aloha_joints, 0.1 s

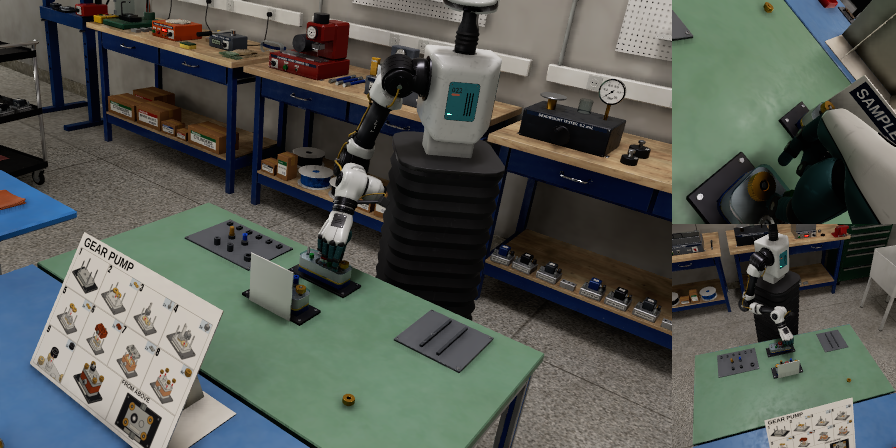R joints -18 18 123 1 -71 29, 350 -323 80, 0 0 -100, 95 -30 0, 17, tips 11 23 124, 15 68 125, 6 43 74, -10 40 66, -21 39 60. Torso joints 451. Base. Camera 1852 -404 905, -90 4 -43, 0 100 9
[-0.309, 0.321, 2.145, 0.010, -1.239, 0.498, 0.18, 0.011, 0.023, 0.124, 0.015, 0.068, 0.125, 0.006, 0.043, 0.074, -0.010, 0.040, 0.066, -0.021, 0.039, 0.060, 0.451, 0.000, 0.000, 0.000]

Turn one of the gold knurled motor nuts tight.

[-0.250, 0.150, 2.135, -0.093, -1.279, 0.389, 0.16, 0.015, 0.025, 0.124, 0.015, 0.068, 0.125, 0.006, 0.043, 0.074, -0.010, 0.041, 0.065, -0.021, 0.039, 0.060, 0.451, 0.000, 0.000, 0.000]
